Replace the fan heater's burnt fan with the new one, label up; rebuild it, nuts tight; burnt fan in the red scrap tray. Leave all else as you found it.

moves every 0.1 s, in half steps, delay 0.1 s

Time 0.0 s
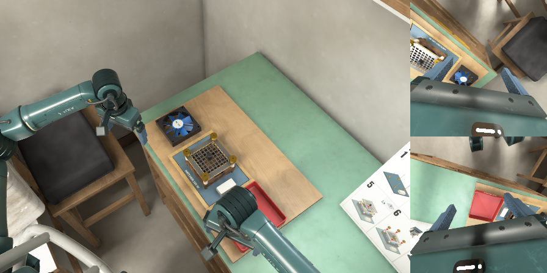C557 R514709311500600500411500545110e561664253 L441711390500600500411500545110e374670359

hold
B505501499
B517504495
B532508490
B545511486
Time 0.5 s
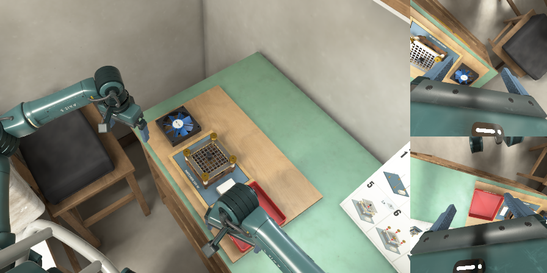C557 R517709316501600501412500547110e563664258 L444711396500600500412500547110e378670367

B552513485
B552513485
B544511487
B531508491
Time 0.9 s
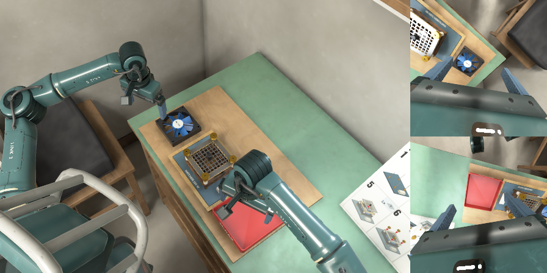C557 R525709335500600500414500551110e568664273 L456712418499600499414500550110e388670390

B514503496
hold
hold
hold
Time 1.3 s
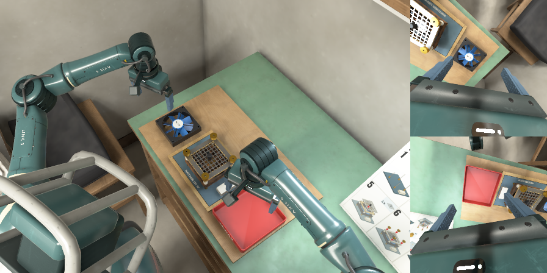C557 R527709337500600500414500551110e569664276 L458711420499600500414500551110e390670394

hold
hold
hold
R490504497500496500460 L509506489500506500460
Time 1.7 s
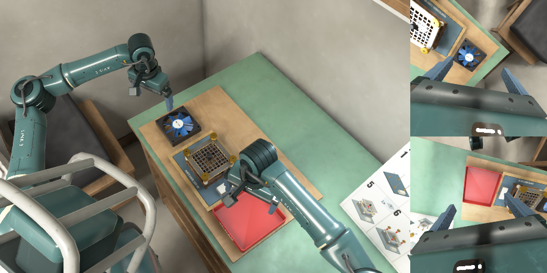C557 R527709337500600500414500551110e569664276 L458711420500600500414500551110e390670394

R476510493499488502460 L519516476501514498460
R455520485499478502460 L536528456501528498460
R438530479500470500460 L549538438500538500460
R430532477500466500460 L561546425500544500460
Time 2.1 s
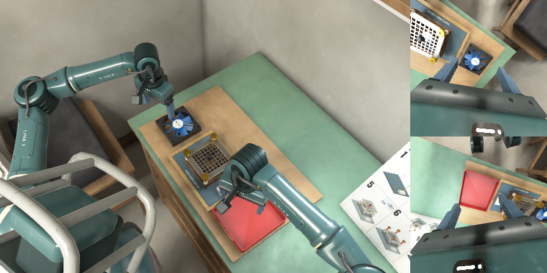C557 R518713334500600500407500538078e569665279 L465717412500600500425500566079e393672395

R432530478500468500460 L565550418500548500460
R450524482500476500464 L563550419500548500463
R469516489502484501500 L557544429500544500500
R487506495 L541532447500532500500
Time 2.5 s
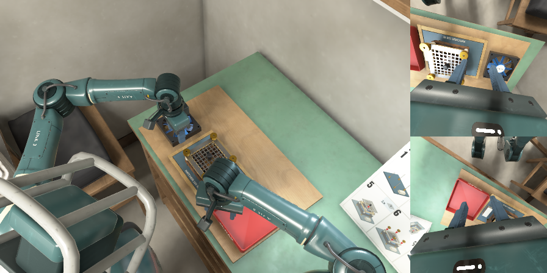C557 R507718330500600500402500520042e567665285 L478727395500600500452499588043e404676395

R494502499 L527520467500520500500
L511508486
R500500500 L503502495
L500500500
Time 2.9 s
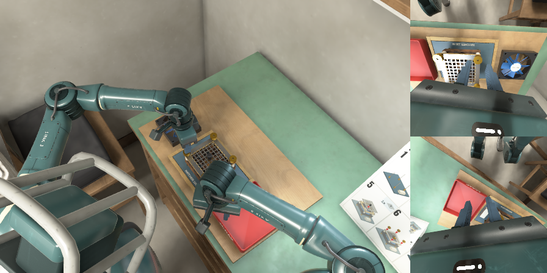C557 R506718330500600501402500519033e567666285 L482730391500600501460499592033e408677395

hold
hold
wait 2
L500510500498508499500e500498500
L501522498498518499500
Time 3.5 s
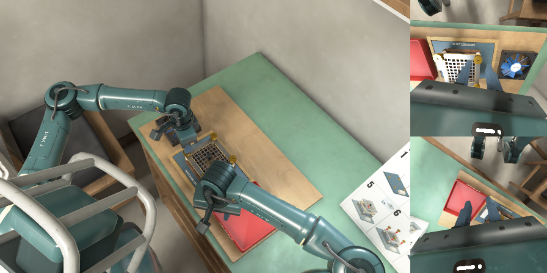C557 R506718330500600501402500519033e567666285 L482730391500600500462500592033e407677395

L503536499500522500500
L503544499500524500500
L502538501500516500500
L500526500
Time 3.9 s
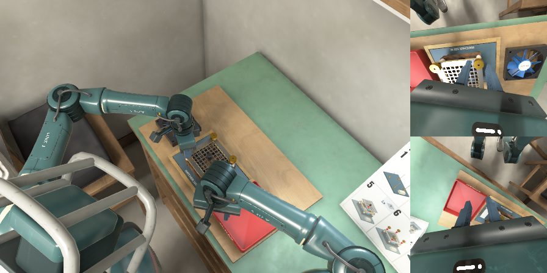C557 R506718330500600501402500519033e567666285 L482739391500600500476500597033e408681396

L500512500
hold
L500500500
L500500500500500500481
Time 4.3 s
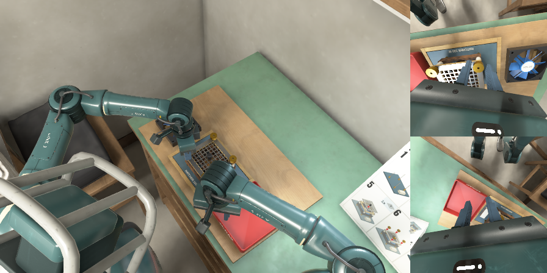C557 R506718330500600501402500519033e567665285 L482740391500600500476500597031e408682396

hold
hold
hold
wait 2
R504502505498518499500e498492499 L500500500500466500490
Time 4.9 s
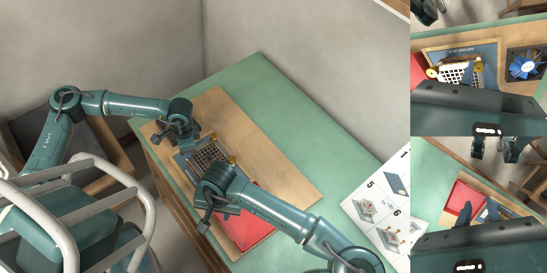C557 R506718330500600501402500519033e567665285 L482740391500600500477500597021e408682396

R509502508498540499500 L500500500500430500500
R514502511498568499500 L500500500500402500500
R520504514500590500500 L500500500500388500500
R520506517500602500500e499486490 L500500500498380499500
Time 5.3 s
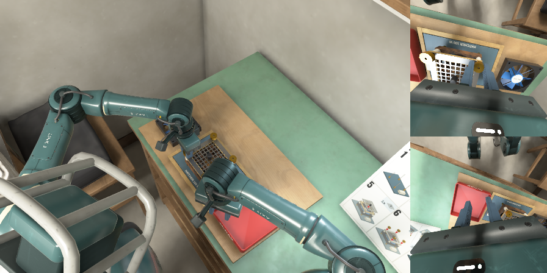C557 R509719332500600500421500561033e567664284 L482740391500600500422500563021e408682396

R522506518500606500500 L500500500498380499500
R522504518501606498500 L500500500498378499500e503492499
R523506516501606498500 L500500500498378499500
R520506517500606500500 L500500500500378500500
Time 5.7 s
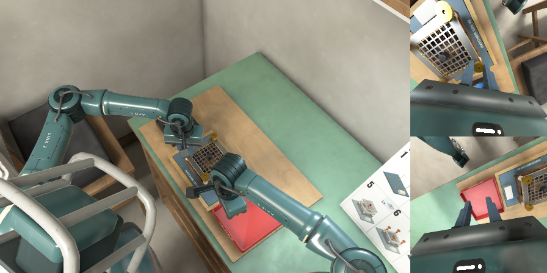C557 R513720335500600500478500597033e567662283 L482740391500600500401500489021e408680396

R522506518500606500500e499490495 L500500500500378500500
R522504518500604500500e496484495 L500500500498380499500
R520504517501604498500 L500500500498380499500
R520504517501606498500 L502500501498378499500e498490499
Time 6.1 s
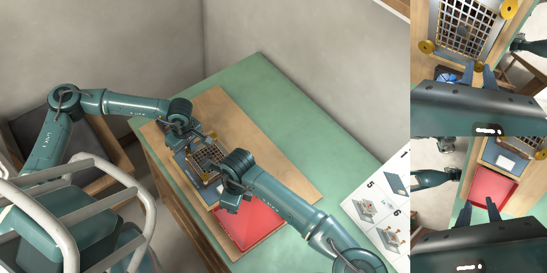C557 R519721339500600500561500579033e566659282 L482740391500600500456500410021e408680395

R522506518500606500500 L502500501500378500500
R522506518500604500500 L502500501499378502500
R522506518498604499500e495486501 L502500501497378501500
R522506518498606499500e493484503 L502500501500378500500
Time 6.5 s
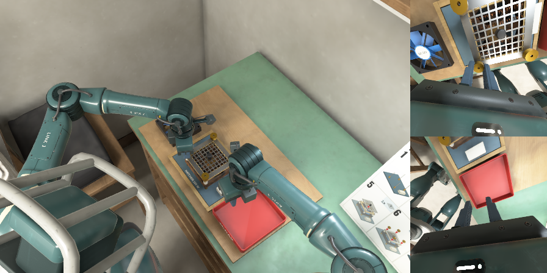C557 R523722343500600500597500523033e565658282 L482740391500600500533500406021e408678395

R520504517501606498500e495486501 L502500501500378500500
R521506515501606498500e495488501 L502500501500378500500
R522506518500606500500e493488503 L502500501500380500500
R522506518500604500500e492488505 L501500503500380500500
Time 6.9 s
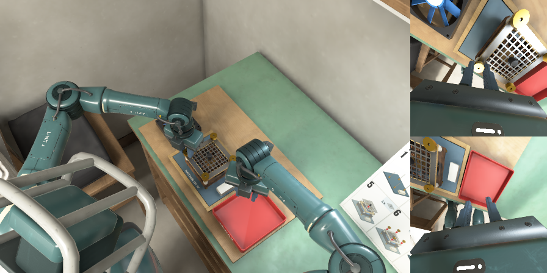C557 R528724347500600499579500439033e564655283 L482740391500600500597500478021e408676395

R522504518501604498500e492488505 L501500503500378500500
R522506518501606498500e491488507 L501500503500378500500
R522506518500606500500e490486508 L501500503500380500500
R520504517500604500500 L501500503498396499500
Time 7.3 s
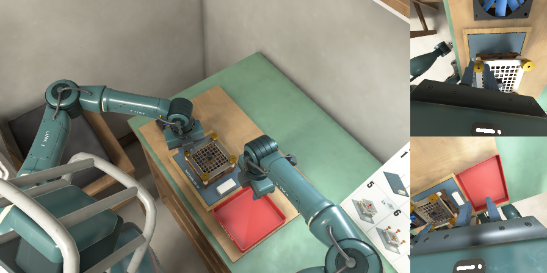C557 R532725350500600500522500403033e562652284 L482740391500600500585500553021e409675395

R520504517498600499500 L499500502498416499510
R517504515500580500500 L499500502500450500508
R511504509500554500500 L500502500500486500500
R505502503500526500500 L501500498500530500500
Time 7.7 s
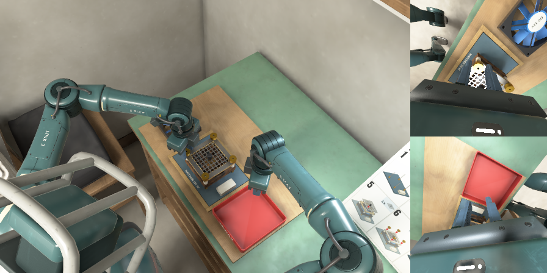C557 R536726353500600500459500409033e561651286 L482740391500600500549500587029e409674395

R502500501500508500500 L500500500500568500500
L499500502500596500500
L500500500500612500500
L500500500500620500500
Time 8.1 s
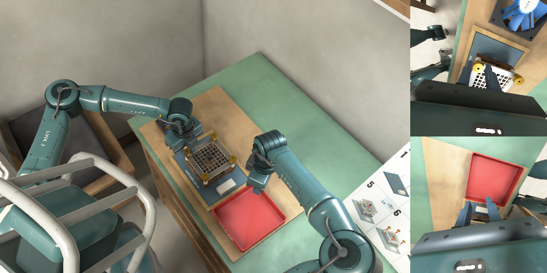C557 R536726353500600499452499412033e560650286 L482740391500600499591500540029e408676395

L500500500501622498500e500502500
L500500500501622498500
L500500500503622499500
L500500500502620501500
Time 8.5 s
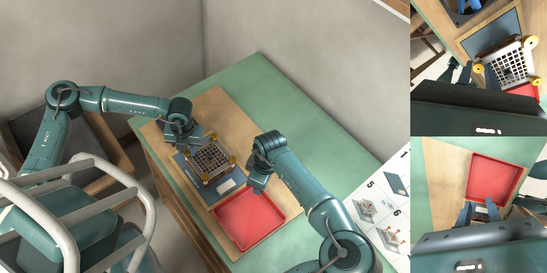C557 R536726353500600500452500412033e560651286 L482740391500600500593500463029e408677395

L500500500500620500500
L501500498500622500500
L500500500500622500500
L500500500500622500500e500500500
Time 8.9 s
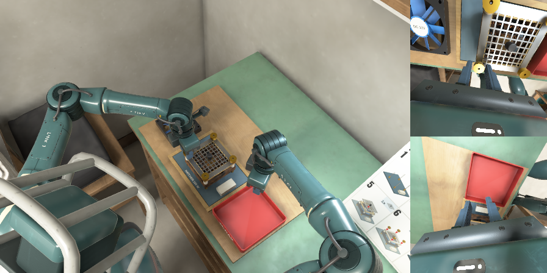C557 R536726353500600500452500412033e560651286 L482740391500600500529500404029e408679395

L500502500501620498500
L500500500501620498500
L500500500500622500500
L500500500502622501500
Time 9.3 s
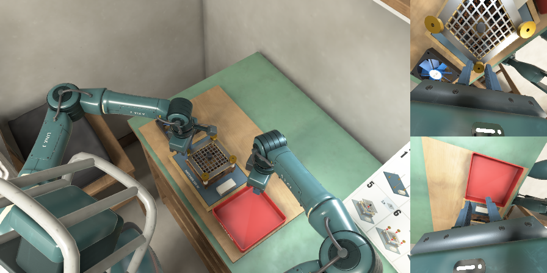C557 R536726353500600500452500412033e560651286 L482740391500600500444500417029e408680395

L501500498500622500500
L500500500500622500500
L500500500500620500500e500498500
L500500500501620498500
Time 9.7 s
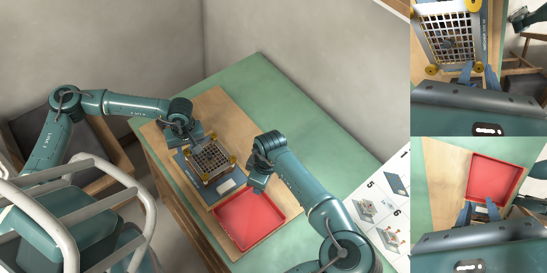C557 R536726353500600500452499412033e560651286 L482740391500600500400500493029e408681396

L500500500501622498500
L500500500502622501500
L500500500502618501500
L500500500500604500500
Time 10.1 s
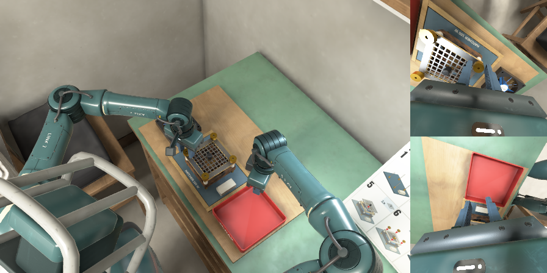C557 R536726353500600499452499412033e561650286 L482740391500600500432500573029e408682396

L500500500500584500489
L500500500500550500500
hold
hold
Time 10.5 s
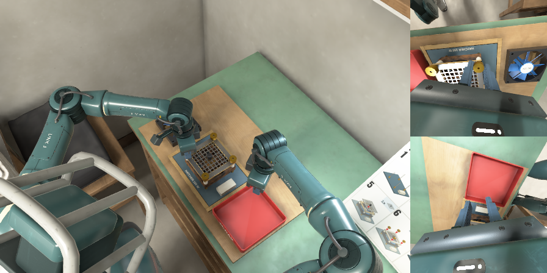C557 R536726353500600500452499412033e561650286 L482740391500600500477500597023e408682396

hold
L500500500500500500495
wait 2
L500500500500466500500
L500500500500430500500e503492499
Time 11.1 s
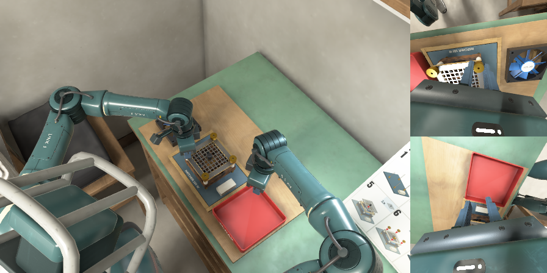C557 R536726353500600500452499412033e561650286 L482740391500600500461500592022e408682396

L500500500500404500500
L500500500500388500500
L500500500498380499500
L500500500498378499500
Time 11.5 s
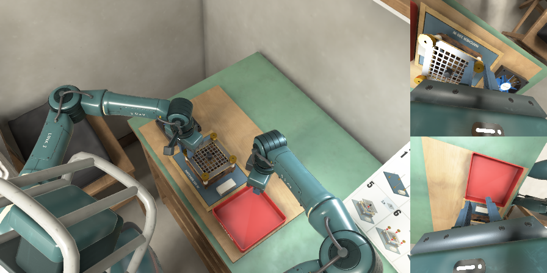C557 R536726353500600500452499412033e561650286 L482740391500600500410500544022e408681396

L500500500498378499500e503492499
L500500500500378500500
L500500500500378500500
L500500500498380499500
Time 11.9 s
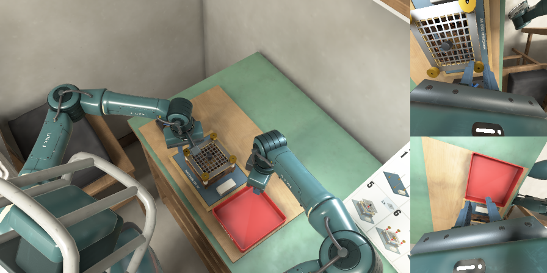C557 R536726353500600500452500412033e561650286 L482740391500600500415500447022e408680395

L500500500498380499500
L500500500497378501500e505492499
L502500501499378502500
L502500501500378500500
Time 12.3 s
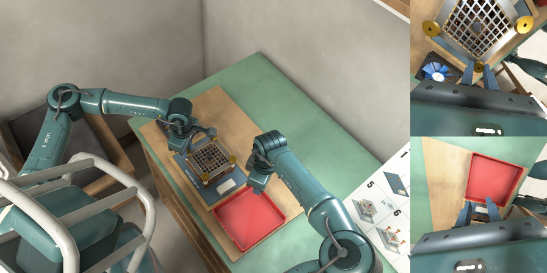C557 R536726353500600500452500412033e560651286 L482740391500600500477500403022e408679395

L502500501500378500500
L502500501500378500500
L502500501500378500500
L502500501500378500500e501486498
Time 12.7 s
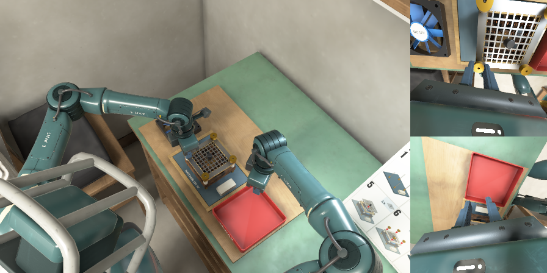C557 R536726353500600500452500412033e560651286 L482740391500600500571500429022e408678395

L502502501500378500500
L502502501500378500500
L501502503500380500500
L501502503500380500500
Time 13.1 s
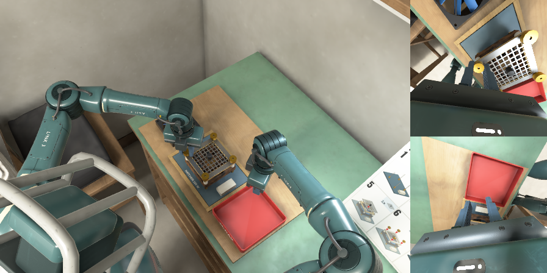C557 R536726353500600500452500412033e560651286 L482740391500600500599500511022e409676395

L501502503500378500500
L501502503498380499500
L499502502498396499500
L499502502500416500510e501488498
